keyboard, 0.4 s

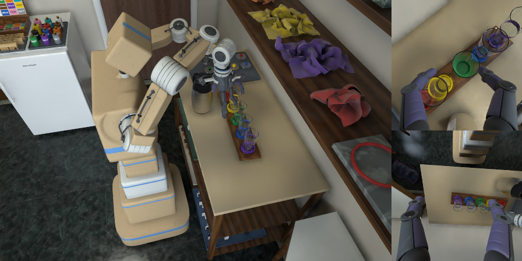R 105 773 789, 0 100 0, -25 0 97, 126, tips 0 -74 146, 0 74 147. L 254 1027 1084, 47 85 -25, -46 -1 -89, 84, tips 0 51 146, 0 -50 147. Base. Camera 1205, 1 77 64, 100 -2 0

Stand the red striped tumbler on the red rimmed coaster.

R> w1 L> a29 r13 w93 q13 l2
